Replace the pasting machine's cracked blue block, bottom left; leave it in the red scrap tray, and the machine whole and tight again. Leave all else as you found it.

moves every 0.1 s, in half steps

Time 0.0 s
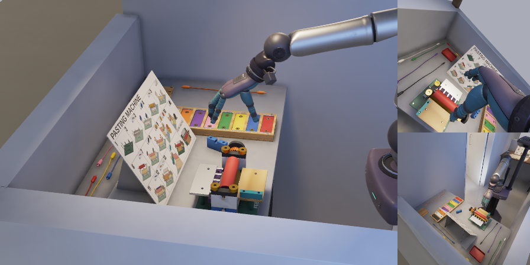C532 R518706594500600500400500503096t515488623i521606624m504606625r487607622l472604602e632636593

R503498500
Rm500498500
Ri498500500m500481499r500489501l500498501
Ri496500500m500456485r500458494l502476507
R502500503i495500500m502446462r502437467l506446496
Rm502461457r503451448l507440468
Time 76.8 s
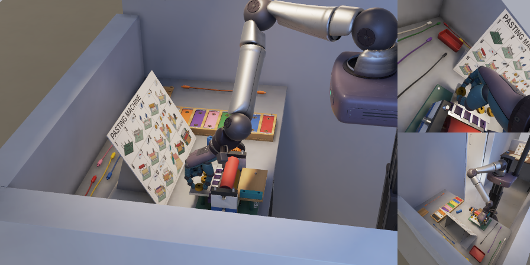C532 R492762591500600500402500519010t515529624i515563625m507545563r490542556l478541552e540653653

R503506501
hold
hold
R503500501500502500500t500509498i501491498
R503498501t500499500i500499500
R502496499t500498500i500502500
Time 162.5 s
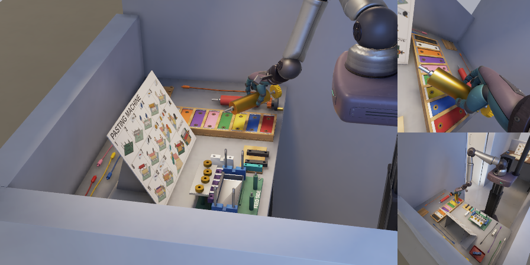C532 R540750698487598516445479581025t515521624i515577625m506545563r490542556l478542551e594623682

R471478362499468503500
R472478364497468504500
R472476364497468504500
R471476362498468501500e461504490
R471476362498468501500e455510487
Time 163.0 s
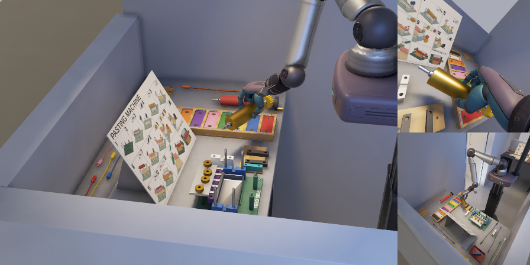C532 R533746670482598511428479566025t515521624i515577625m506545563r490542556l478542551e587623680

R471478362498468501500
R472478364498468501500
R472478364498468501500e437514478
R472476364498468501500
R472476364496468502500
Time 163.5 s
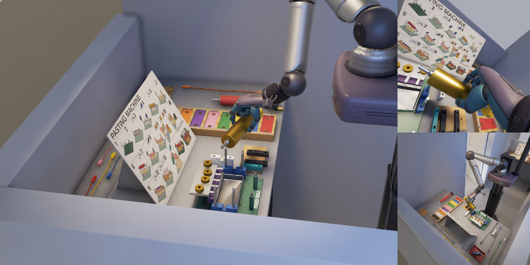C532 R526742641480598506415479548025t515521624i515577625m506545563r490542556l478542551e574626676

R470476365496468502500e428514465
R472480364498468501500e424516460
R471488367498468501500e424526456
R474506374498468501500e425538453
R481548409498476501500e442572465
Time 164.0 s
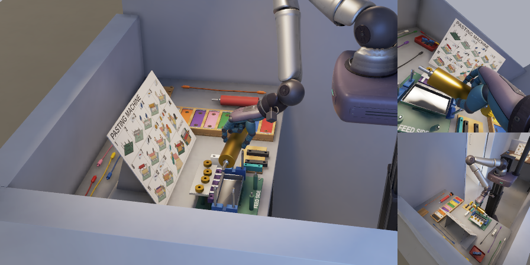C532 R519740613479598500406480527025t515521624i515577625m506545563r490542556l478542551e558631668

R489590447498484501500
R498622479
R502626495
R504590498
R504546500
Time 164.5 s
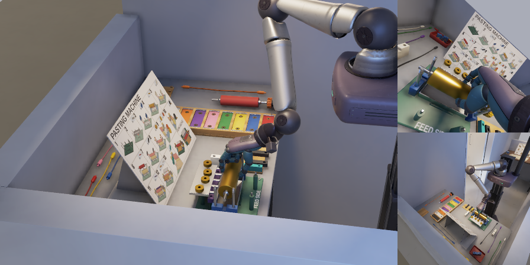C532 R518760606479598498404480520025t515521624i515577625m506545563r490542556l478542551e551653663

hold
hold
hold
hold
hold
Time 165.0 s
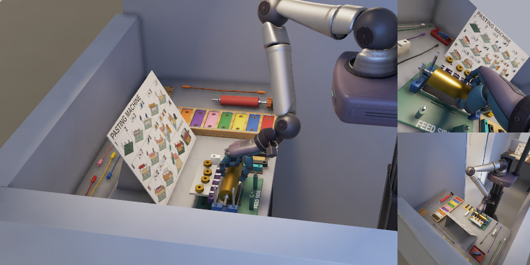C532 R518764606479598498404480520025t515521624i515577625m506545563r490542556l478542551e551654663

hold
R501494502
hold
hold
hold
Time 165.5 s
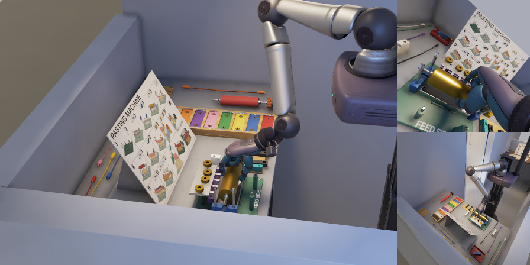C532 R518764606479598498404480520025t515521624i515577625m506545563r490542556l478542551e551654663

R498502501499498503500
R496508500
R496514500e504516500
R497516499e504518498
R500518500e504520498
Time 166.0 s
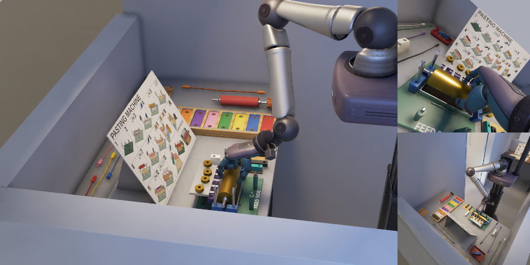C532 R517767606478597497404479520025t515521624i515577625m506545563r490542556l478542551e551656663

R503520501
R502518499
R502514499
R502508499
hold
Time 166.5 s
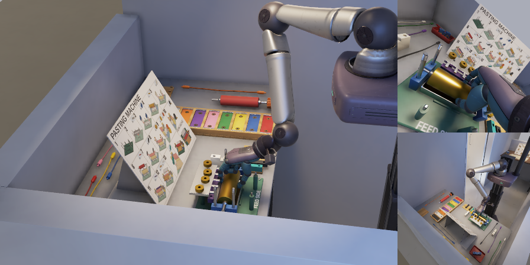C532 R516771606478597497404479520025t515521624i515577625m506545563r490542556l478542551e551660662

hold
R503500501t504535488i506460486
R502498499t501512498i501486498
R503496501t500499500i501501500
R503488501t500498499i501504500
R503452501t501496499i501505500
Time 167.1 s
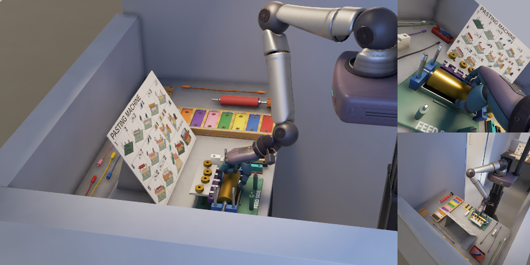C532 R516771606478597497404479519029t514518624i514579625m506545563r490542556l478542551e551660662

R503410501t501490500i501508500m500499505r500500503l501498504e504424516
R504380503501500497500t500492500i500504500m500499506r500499504l500499503e507392519
R508374512t500497500i500499500m500500506r500498507l501498505e515374521
R520406544501500493500t500501500m500500506r500500504l500500503e536384527
R535446579501500488500i500497500m500500505r500500503l500500503e559398537
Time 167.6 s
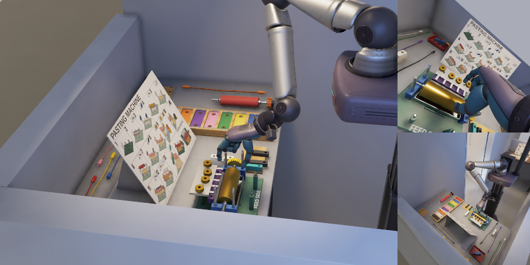C532 R517749608479598498404480519038t515511624i515583625m506544570r490541562l478540556e554639666

R547486606502500486500m500500504r500500502l500500502
R551508618502500486500r500500502
R552518621502500486500r500500502l501500501
R552522621502500486500l501500501e575456534
R554524620501500484500r500499501e579464532
